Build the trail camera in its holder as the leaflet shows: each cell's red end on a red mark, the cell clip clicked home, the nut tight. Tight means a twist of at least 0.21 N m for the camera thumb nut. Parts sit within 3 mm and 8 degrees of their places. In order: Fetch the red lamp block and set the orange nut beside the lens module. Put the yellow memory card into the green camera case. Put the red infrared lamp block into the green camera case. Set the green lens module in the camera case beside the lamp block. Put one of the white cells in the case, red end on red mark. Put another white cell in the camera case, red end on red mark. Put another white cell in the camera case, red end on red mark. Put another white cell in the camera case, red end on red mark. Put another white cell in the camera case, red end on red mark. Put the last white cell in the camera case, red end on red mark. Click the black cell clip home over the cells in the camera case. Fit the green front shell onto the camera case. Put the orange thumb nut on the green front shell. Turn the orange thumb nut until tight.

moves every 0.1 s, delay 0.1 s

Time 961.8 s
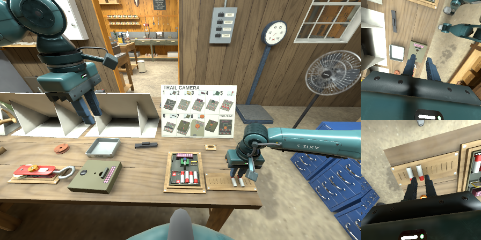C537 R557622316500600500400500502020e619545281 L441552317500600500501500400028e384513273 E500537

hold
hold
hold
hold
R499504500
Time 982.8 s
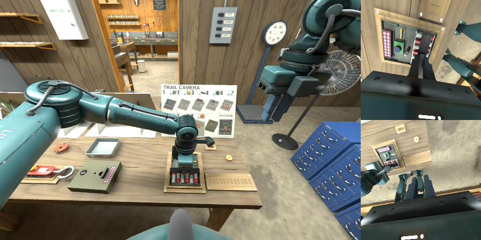C537 R561551317500600500600500497017e619519275 L504617319500600499501499400011e435535308 E500537

hold
L500500500
hold
hold
L500505500499501500500
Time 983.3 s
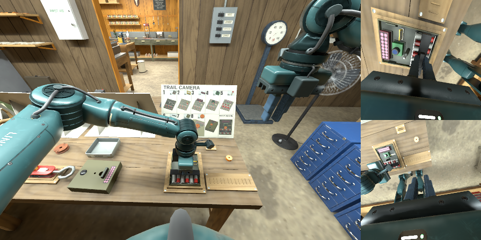C537 R561551317500600500600500497017e619519275 L504619319500600499501499400011e436537308 E500537

L500509499499501501500
L501511499
L501511500
L500510500
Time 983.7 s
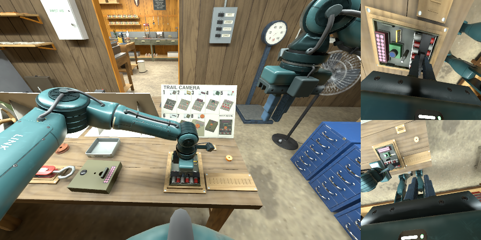C537 R561551317500600500600500497017e619519275 L504623319499600498500498400011e437539309 E500537

L500508500
L500505500
hold
hold
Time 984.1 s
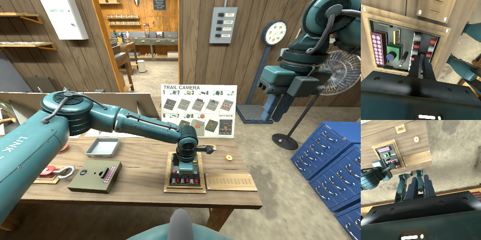C537 R561551317500600500600500497017e619519275 L504626319499600499500499400011e437541309 E500537

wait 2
L500503500
L500507500
L500510500
L500512500e502505500
L500512500e502505500
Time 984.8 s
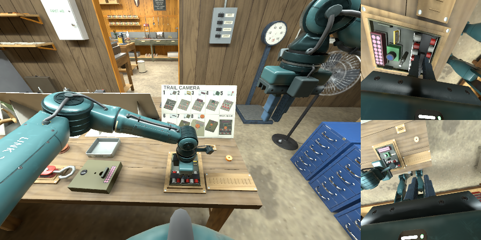C537 R561551317500600500600500497017e619519276 L504626319499600499500499400011e438542309 E500537

Le501505500
L500508500
L500505500
L500501500
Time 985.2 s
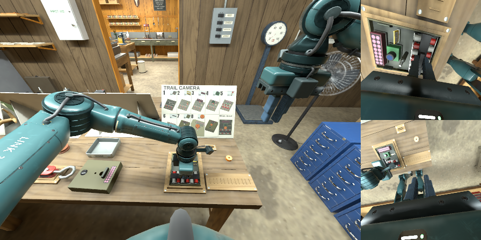C537 R561552317500600500600500497017e619520276 L504626319499600499500499400011e438541309 E500537

L500497500
hold
L500497500
hold
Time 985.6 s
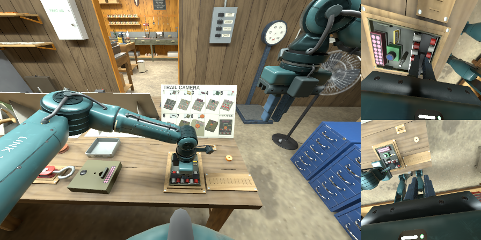C537 R561552317500600500600500497017e619519275 L504626319499600498500498400011e437541309 E500537

R500500500
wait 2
L500500500
L500502500500500500510
L500502500500500500509
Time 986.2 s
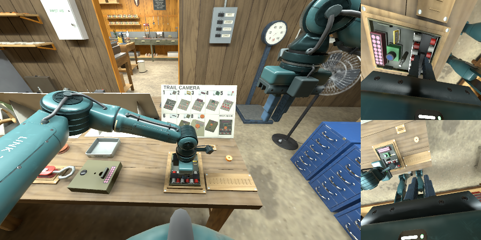C537 R561552317500600500600500497017e619519275 L504626319499600498500498400011e437541309 E500537

hold
hold
L500499500
L500495500
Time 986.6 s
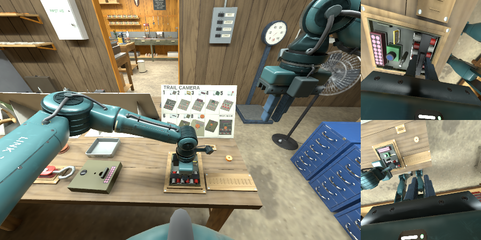C537 R561552317500600500600500497017e619519275 L504626319499600498500498400020e437541309 E500537

L499488500
L492479500500503500500
L484475500500508500508e483481497
L468483501500518500500
